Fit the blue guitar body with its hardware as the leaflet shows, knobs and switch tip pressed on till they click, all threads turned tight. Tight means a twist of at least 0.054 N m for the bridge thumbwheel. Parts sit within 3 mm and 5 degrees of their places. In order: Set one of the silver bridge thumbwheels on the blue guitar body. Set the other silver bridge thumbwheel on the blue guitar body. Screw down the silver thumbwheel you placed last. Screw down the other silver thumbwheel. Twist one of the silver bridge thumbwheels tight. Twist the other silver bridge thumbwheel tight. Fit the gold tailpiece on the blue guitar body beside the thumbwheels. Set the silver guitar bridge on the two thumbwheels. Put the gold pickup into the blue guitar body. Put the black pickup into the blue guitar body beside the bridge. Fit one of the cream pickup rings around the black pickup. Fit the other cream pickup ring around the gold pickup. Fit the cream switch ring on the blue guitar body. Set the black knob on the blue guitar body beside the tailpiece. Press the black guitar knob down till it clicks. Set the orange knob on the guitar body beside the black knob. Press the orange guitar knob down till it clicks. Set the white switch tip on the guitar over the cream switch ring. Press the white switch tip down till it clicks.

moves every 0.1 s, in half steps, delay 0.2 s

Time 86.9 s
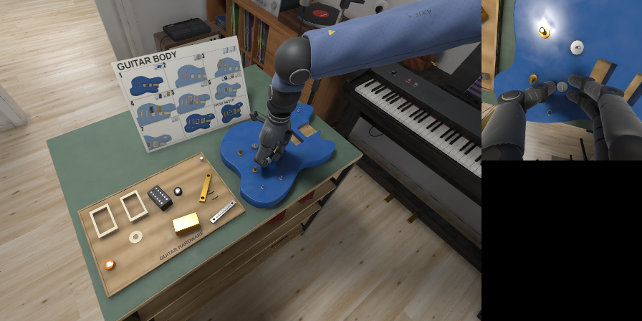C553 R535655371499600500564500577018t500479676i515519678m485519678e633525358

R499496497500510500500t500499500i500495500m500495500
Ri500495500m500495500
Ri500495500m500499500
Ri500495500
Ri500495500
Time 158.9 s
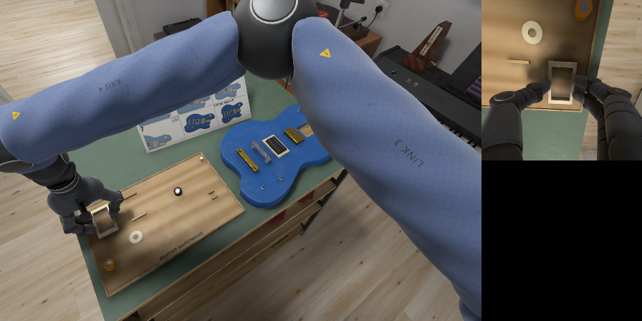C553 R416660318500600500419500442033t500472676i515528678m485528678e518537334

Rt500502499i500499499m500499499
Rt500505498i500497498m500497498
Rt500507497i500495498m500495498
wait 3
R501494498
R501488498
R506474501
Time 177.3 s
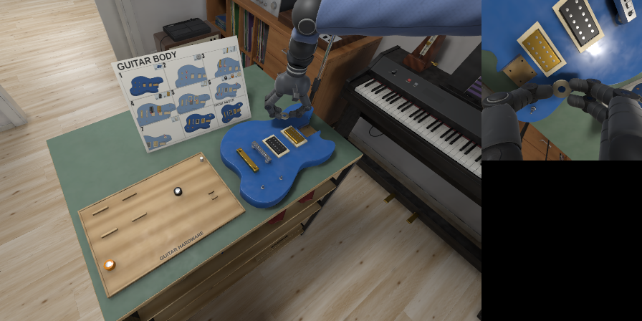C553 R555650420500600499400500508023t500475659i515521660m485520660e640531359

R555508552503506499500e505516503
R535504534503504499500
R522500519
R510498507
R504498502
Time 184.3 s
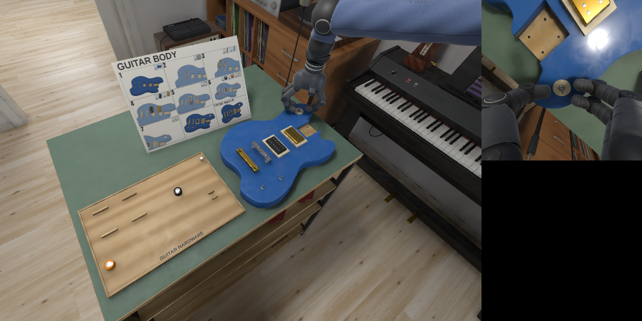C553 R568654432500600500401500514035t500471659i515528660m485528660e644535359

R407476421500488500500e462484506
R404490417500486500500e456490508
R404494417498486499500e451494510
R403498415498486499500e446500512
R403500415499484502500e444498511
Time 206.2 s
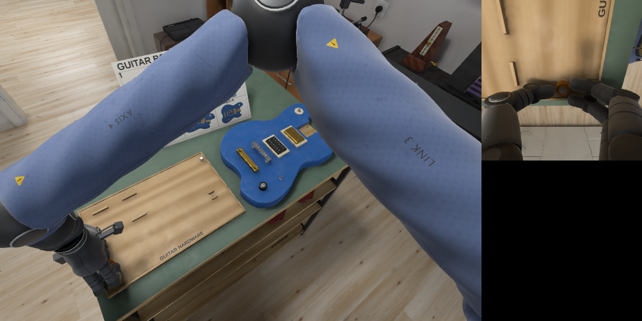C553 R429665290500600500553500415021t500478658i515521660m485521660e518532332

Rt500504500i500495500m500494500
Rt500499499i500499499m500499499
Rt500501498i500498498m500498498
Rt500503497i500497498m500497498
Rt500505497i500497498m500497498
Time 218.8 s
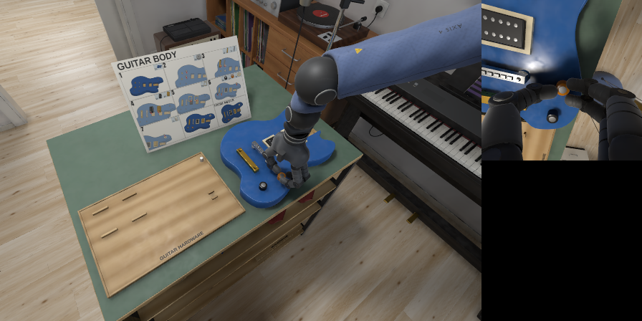C553 R544657355500600500571500430012t500481658i515516660m485516660e643527357

Ri500498499
Rt500502499m500498499
Ri500497499
Rt500503499m500497499
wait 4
R499496497
hold
R499494497
hold
Rt500503498i500496498
Rt500504498m500496498
R499496497t500503498i500497498m500497498
Rt500501499i500499499m500499499
R499498497t500499500i500501500m500501500
Rt500498500i500503500m500503500e498496499
Rt500496500i500504500m500504500
Rt500496500i500504500m500505500
hold
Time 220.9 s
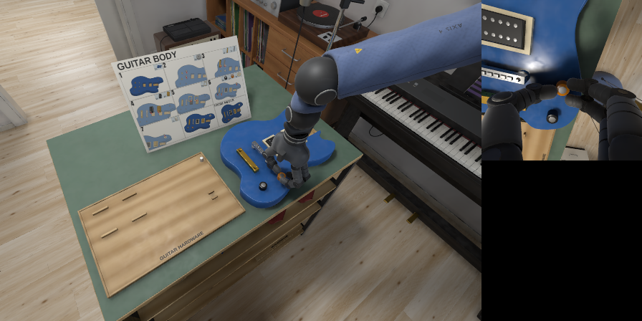C553 R544657355500600500571500430014t500481659i515518660m485517660e643526357

R499494497
R496480498
R489468499500504500500
R460464510501522498500
R427470523501544498500
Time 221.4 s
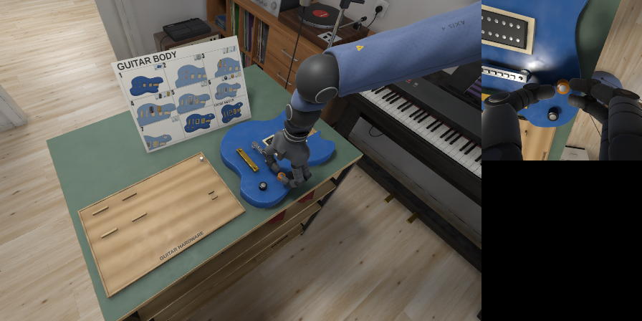C553 R543653355500600500571500429021t500477659i515521660m485521660e643524356

R400482530500566500500e411500520
R389494534500584500500e401510522
R392500533502592501500e404520521
R399502532502594501500e409528519
R401504531502592501500e412532518
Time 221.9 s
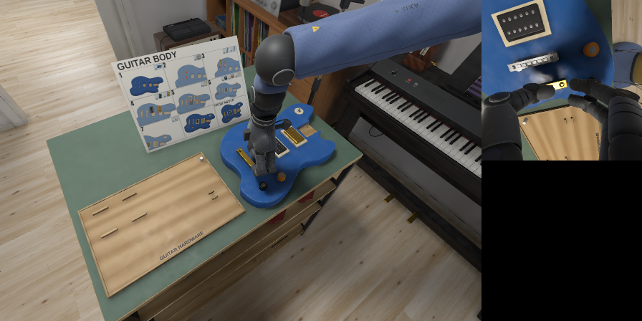C553 R518650364501600499515499401021t500477659i515521660m485521660e619524361

R401510531502592501500e411536515
R397514531502594501500e408540512
R394516532502592501500e405546508
R408518527504576502500e412542505
R425518522504558502500e426524498
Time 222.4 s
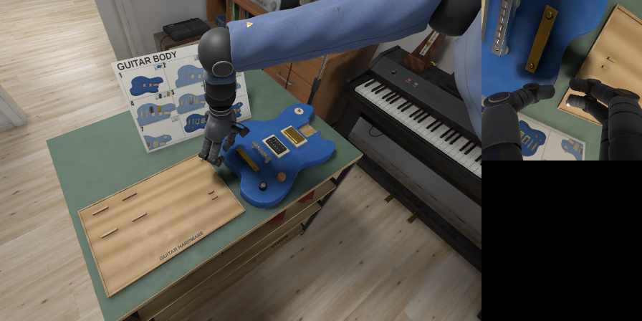C553 R491653373501600499434499425021t500477659i515521660m485521660e593533364

R449514514502538501500e445506494
R471508506502522501500e463500494
R488504503e484500497
R496502500502504501500
R498498499
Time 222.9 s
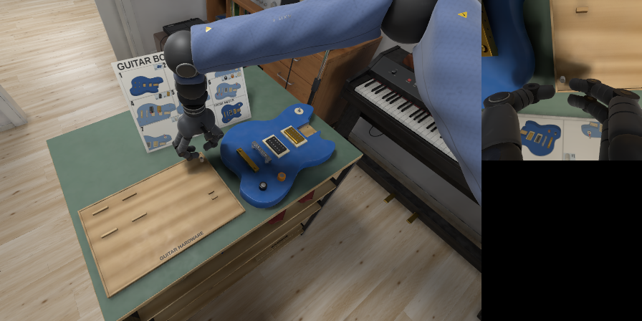C553 R479657377501600499413500450021t500477659i515521660m485521660e580535363

hold
hold
R499498497
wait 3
R499506497t500505500i500495500m500496500
R499516497t500504499i500498499m500498499
R499524497t500509496i500494497m500494497
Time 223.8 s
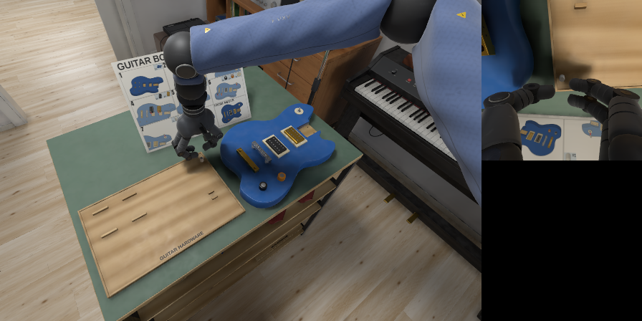C553 R478658377500600500413500451021t500477659i515521660m485521660e580535363

R499524497t500501499i500498499m500498499
R502520496t500506497i500494498m500494498
R502516496t500498503i500500502m500499502
R499508497t500503499i500497499m500497499
R499502497t500497503i500502502m500501502
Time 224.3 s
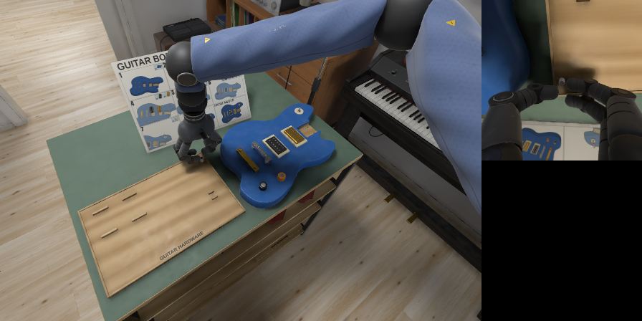C553 R478664377501600500413500451007t500485656i515514658m485515658e579540364

Rt500498501m500501501
R499498497
hold
hold
Rt500505500i500495500m500495500
hold
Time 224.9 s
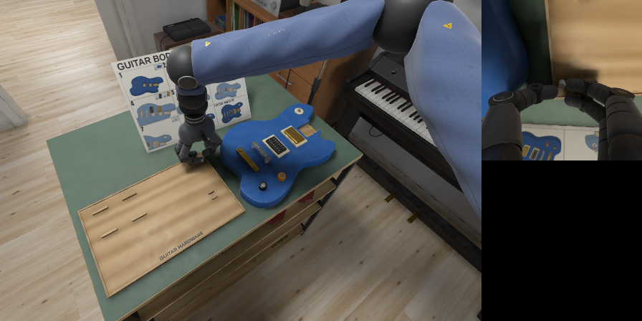C553 R478665377500600500413500451011t500483658i515516660m485516660e579540364

Rt500505500i500495500m500495500
Rt500499500i500499500m500495500
Rt500500499i500498499m500500499
Rt500502498i500497498m500500499
Rm500500499
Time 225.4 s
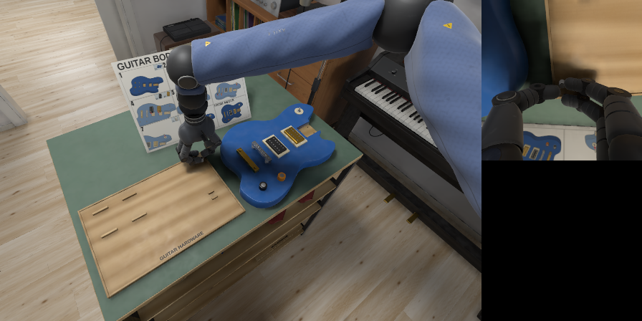C553 R478665377500600500413500451003t500486659i515513661m485509660e579540364

Ri500497498
hold
hold
R499492497
R501486498
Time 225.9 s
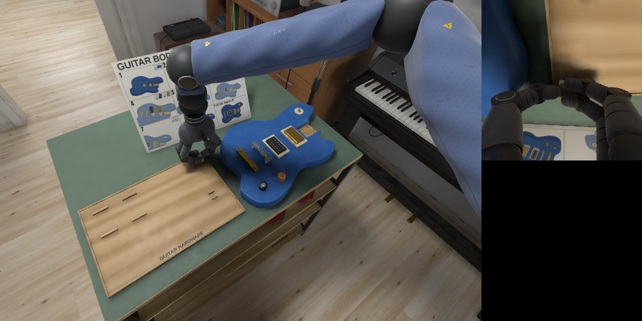C553 R478665377500600500413500451003t500486658i515513661m485510659e579540364

R503472499
R507462503e512480497
R530454516500504500500e529474498
R554452532500510500500e552478502
R575458547500514500500e571484505
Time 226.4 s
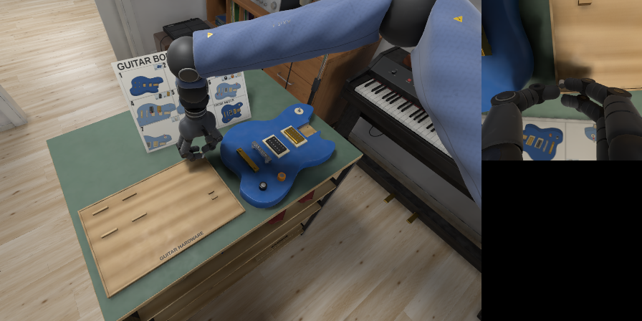C553 R481658379500600500412500452003t500486658i515513661m485509659e583535363

R591468556500518500500e582492505
R597474561500520500500e582496503
R599480562500522500500e581500503
R597484561501522498500e574506502
R597484561501522498500e573506499
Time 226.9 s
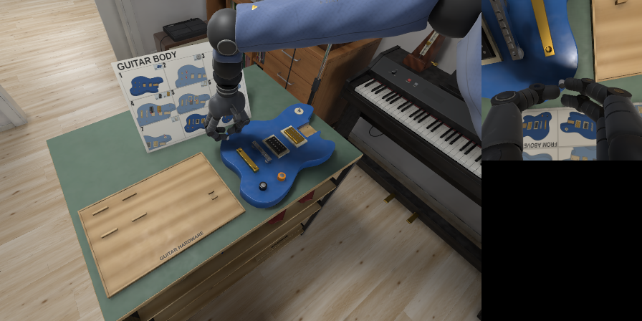C553 R502651393499600500406499465003t500486658i515513661m485509659e601532364

R598488560501524498500e568506497
R600490560501524498500e566508496
R599494562500524500500e562512496
R597494561500522500500e558510494
R599496562501522498500
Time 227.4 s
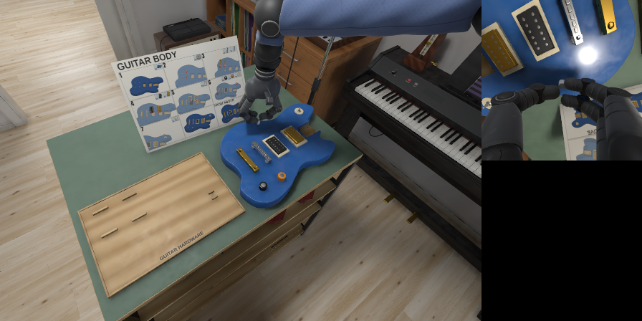C553 R532648412499600500401499489003t500486658i515513661m485509659e625533363

R599496562501522498500
R599498562501520498500
R596500559501518498500e538514494
R581502549503516499500e529510496
R564500539503512499500e519510498
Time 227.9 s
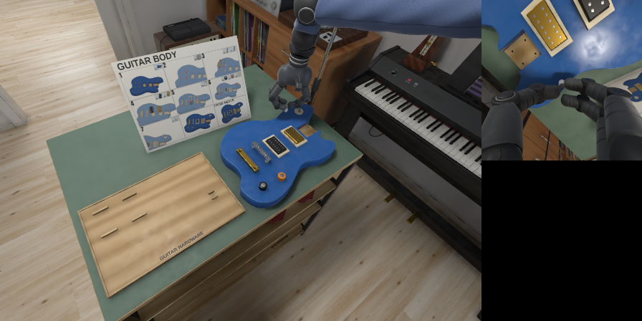C553 R559648429500600499400500508003t500486658i515513661m485509659e639536361

R542500524501508498500
R524500514
R511498505
hold
R501496498
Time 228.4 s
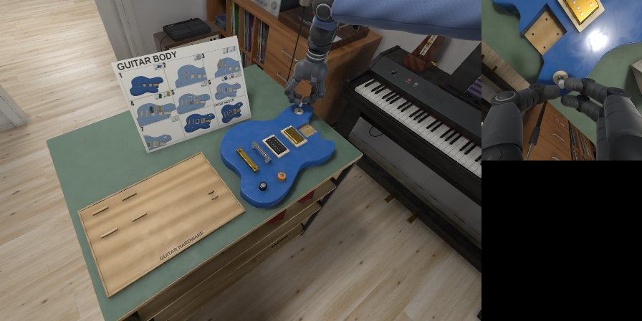C553 R569649436500600499401500514003t500486658i515513661m485509659e643537360

hold
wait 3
R499502497502500501500
R500506496
R502506496503500499500
hold
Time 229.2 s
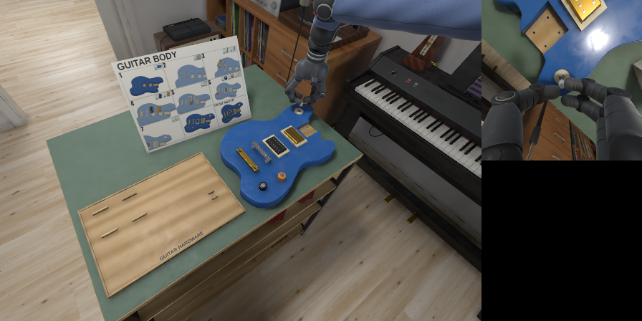C553 R570650436500600500401500514003t500486658i515513661m485509659e644538360

hold
hold
hold
R497498496
hold
R498500495498500499500
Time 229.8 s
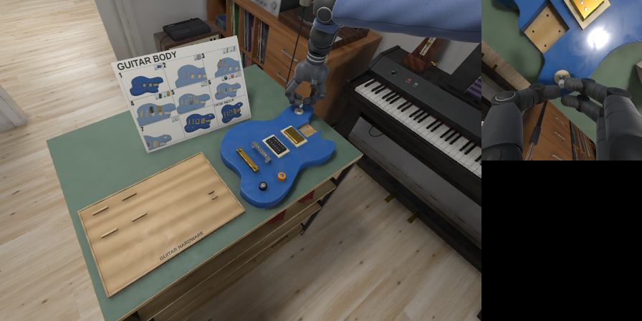C553 R570651436500600501401500514003t500486658i515513661m485509659e644538360

hold
R499500497
R499500497
hold
R499498497
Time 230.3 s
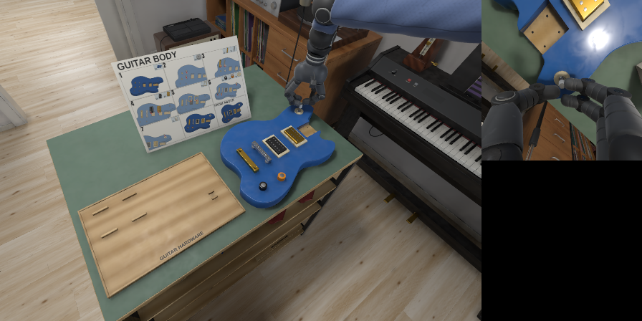C553 R569652436501600500401501514003t500486658i515513661m485509659e643538360

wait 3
Rt500501500i500498499
Rt500501500i500499500
Rt500498500i500502500m500502500
Rt500497500i500503500m500503500
Rt500496500i500504500m500505500
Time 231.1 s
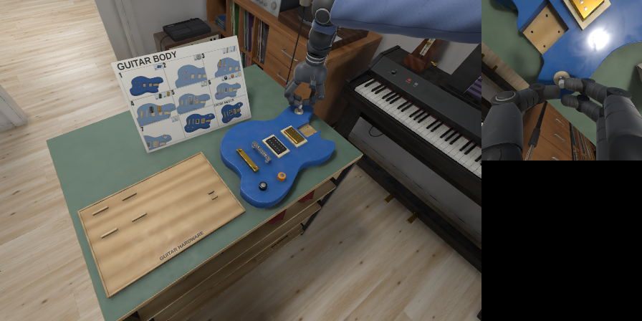C553 R569652436501600500401501514003t500486659i515513661m485509659e643538360

Rm500505501
Rm500504501
Ri500501499
Ri500500499
hold
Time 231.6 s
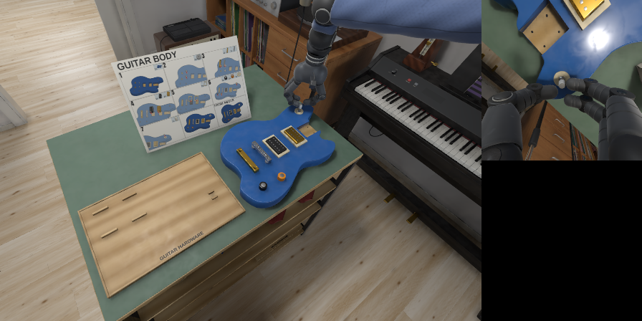C553 R569652436501600500401501514012t500482658i515517660m485516660e643538360

Rm500501500
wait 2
R500490496
R500482496499500502500
R495482496
R489486495
R482492491
R478496490
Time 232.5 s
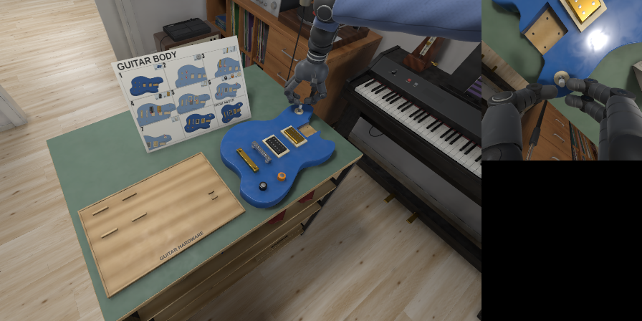C553 R569650436500600500401500514012t500482658i515517660m485517660e643537360

R485502491
R494504495
R499508497
R499510497
R500510496
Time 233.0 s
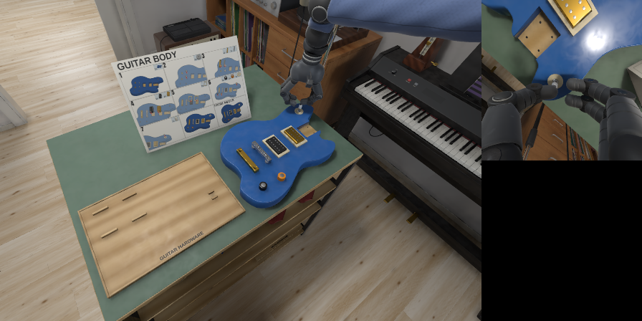C553 R566651435500600500401500514012t500482658i515517660m485517660e642538361

R500510496e494506504
R499510497
R499510497t500499502
R499512497
R499512497t500498504
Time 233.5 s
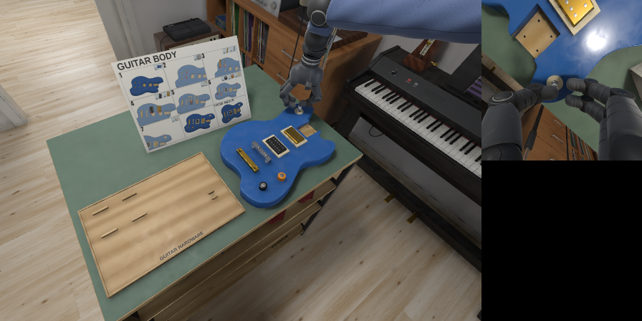C553 R566653434500600500401500514010t500484656i515517660m485517660e641539361

R499512497t500497505
hold
Rt500495506
Rt500495507
Rt500494507
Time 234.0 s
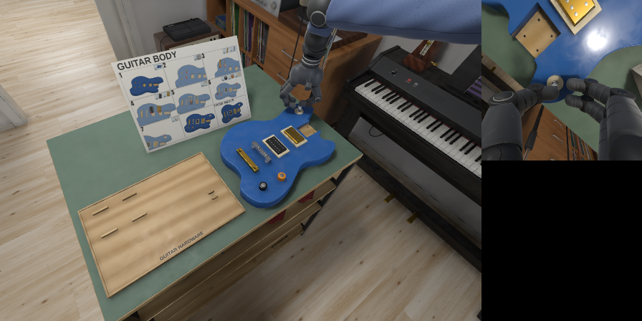C553 R566653435500600500401500514010t500484656i515517660m485517660e641539361

R502516496t500494507
R503520495t500494508
R503524495t500493508
R502526496t500492509
hold
Rt500492508
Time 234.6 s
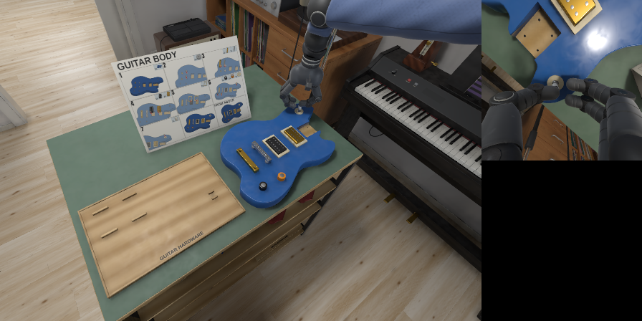C553 R566653435500600500401500514009t500485656i515517660m485517660e641539361

hold
hold
R497504496
R497490496
R501486498t500493507
R508488497
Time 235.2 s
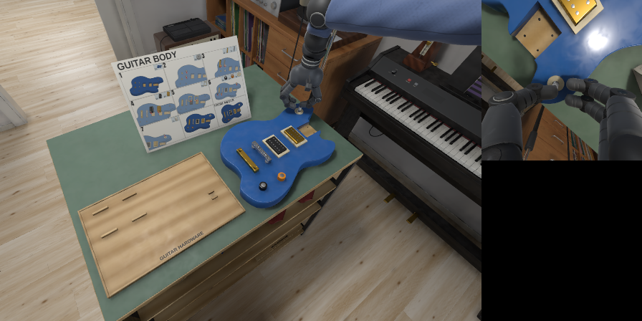C553 R566653435501600500401501514013t500481660i515517660m485517660e641539361

R518490500t500496502
R522494504t500498500
R516500503t500504495
R504504500t500506494
R499508497
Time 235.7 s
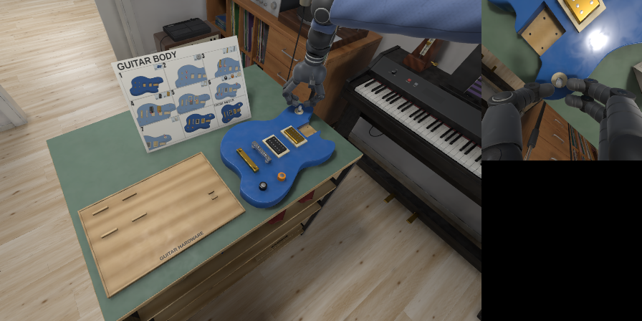C553 R569652436500600500401500514018t500476665i515517660m485517660e644539360

R499508497t500503497
R499506497
R499500497
R499498497
hold
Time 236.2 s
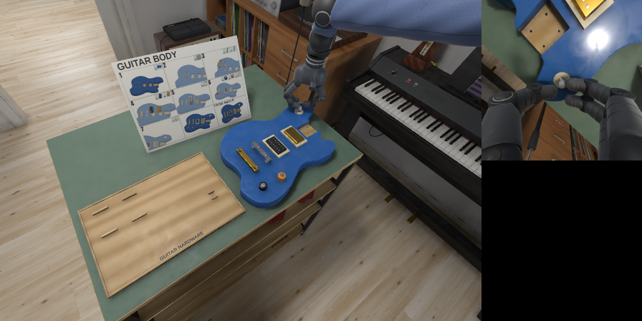C553 R570654436500600500401500514012t500482659i515517660m485517660e644540360

hold
Rt500504500i500495500m500495500
hold
Rt500504500i500495500
Rt500504500i500495500m500495500
Rt500504500i500500499m500495500
Rt500499500i500500499m500495500
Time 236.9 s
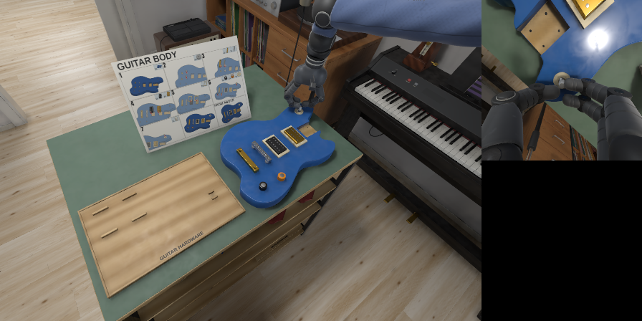C553 R570654436500600500401500514004t500486658i515513660m485512660e644540361

Rt500500498i500497498m500500499
Rt500501498i500495498m500501499
hold
hold
Rt500502500
R500496496m500499500
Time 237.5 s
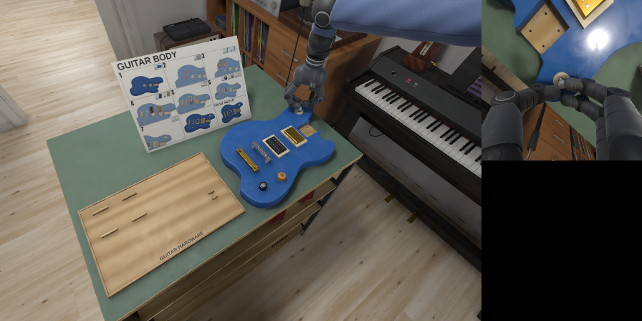C553 R569654436500600500401500514002t500486658i515512660m485509659e644540361

R500494496t500502499
Rt500502499
Rt500502499i500495498
hold
Rt500501500
hold
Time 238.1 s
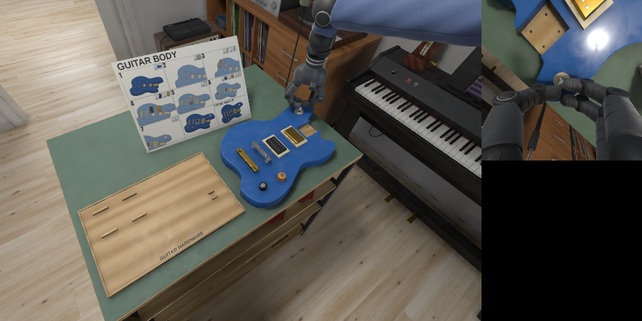C553 R570654436500600500401500514000t500489657i515510659m485508659e644540360

Rt500501500m500499500
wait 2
R501496498t500501500i500497500
R501494498
Ri500497499m500499500
hold
Rt500501500i500498499m500498500
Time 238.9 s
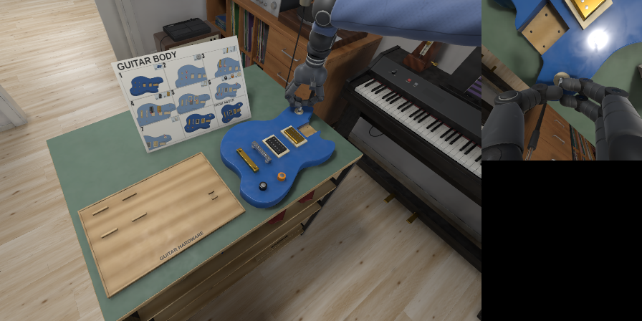C553 R570654436500600500401500514000t500490657i515508660m485507659e644540360

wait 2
Rt500498500i500503500m500503500
R499498497t500492501i500509501m500509501
Rt500488502i500513501m500513501
Rt500490501i500511501m500512501
hold
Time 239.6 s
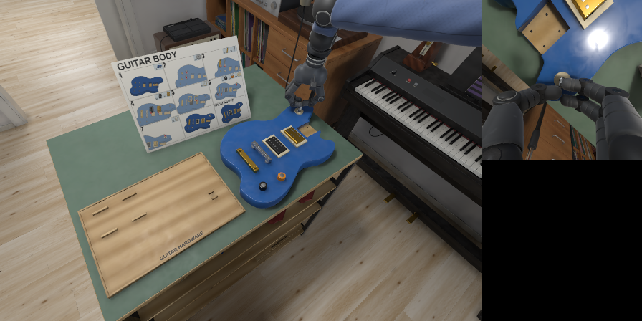C553 R570654436500600500401500514006t500484658i515513659m485513660e644540360

Rm500503500
R499494497t500498500i500503500m500502500
R499480497t500490500i500510500m500510500
R499460497t500484504i500518506m500518506
R498432495t500482509i500518509m500519509
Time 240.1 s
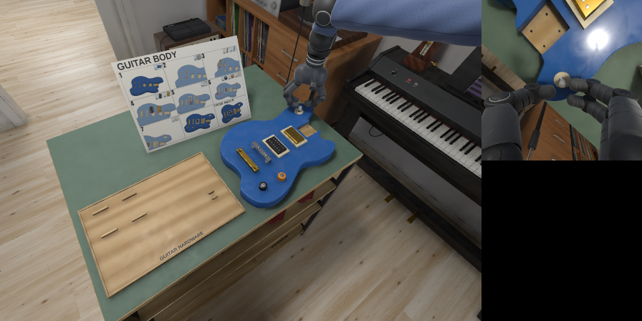C553 R570653436500600500401500514023t500476658i515522660m485522660e644539360

R496410489e490448489
R491400478e490428480
R485398466e494436480
R481406447e504456482
R472414423e514462480
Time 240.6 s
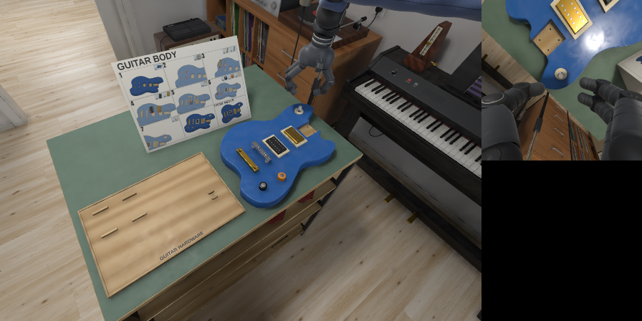C553 R568631432500600500401499514059t500459667i515540669m485541669e645525356

R467436411e512460479
R467460416e502450477
R473482432e494454480
R482494454e493472488
R490500473e495490496
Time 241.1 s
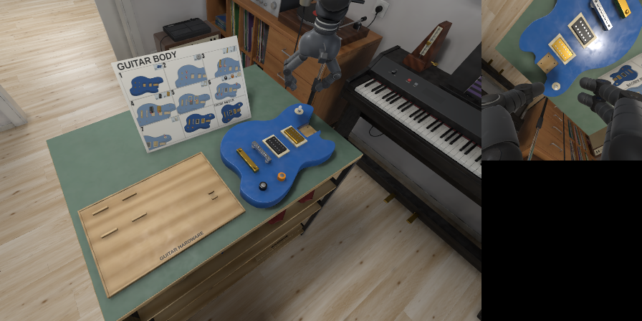C553 R561616413500600501401500514059t500459667i515540669m485541669e648512349

Re497500501
R498500495
R498498495
hold
hold
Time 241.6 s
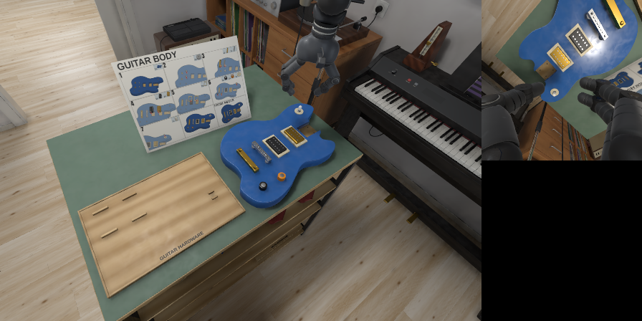C553 R560617410500600500401500514059t500459667i515540669m485541669e648510348

hold
hold
hold
hold
hold
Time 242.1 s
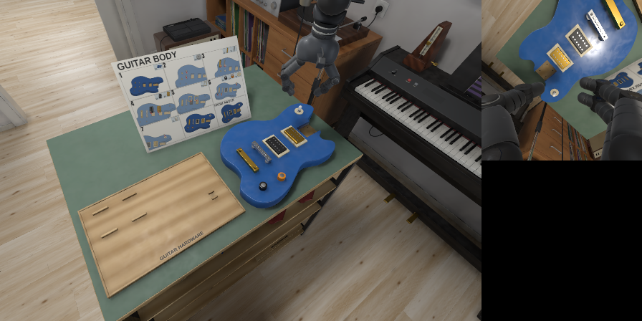C553 R560617409500600500401500514059t500459667i515540669m485541669e648510348

hold
hold
hold
hold
hold
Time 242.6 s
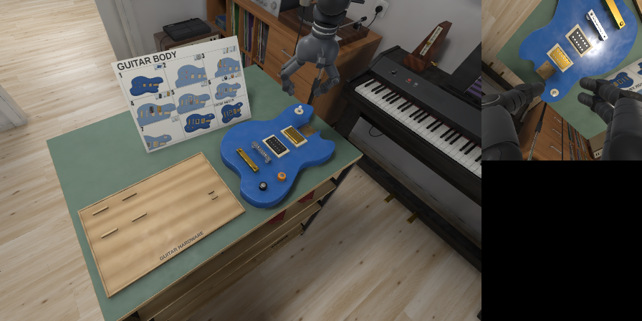C553 R560617409500600500401500514059t500459667i515540669m485541669e648510348

done
